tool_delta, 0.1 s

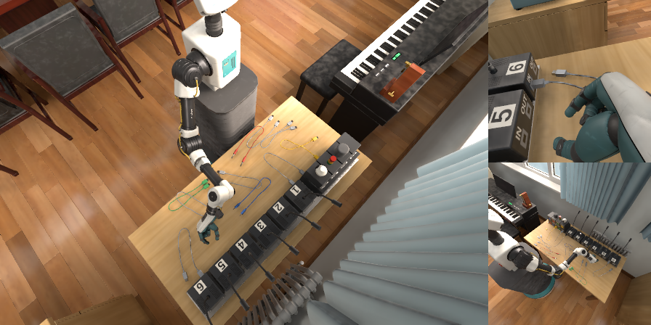R -147 1107 37, 30 69 -66, -92 3 -38, 17, tips 15 24 125, 15 69 126, 7 43 74, -10 40 66, -22 39 59. Base. Camera 1199, 0 94 35, 100 0 0

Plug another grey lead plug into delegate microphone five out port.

R500499500500500500499t500500500i500500500m500500500r500500500l501500500 B504461492
